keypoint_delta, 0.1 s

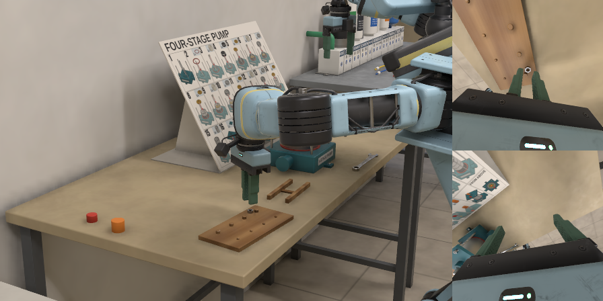R 370 377 2265, 1 100 0, 77 0 64, 101. L 55 588 1502, 0 100 -1, -44 1 90, 20. Base. Camera 638, 0 30 95, 100 0 0

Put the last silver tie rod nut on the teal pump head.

R500500500 L501505501499500500501500500
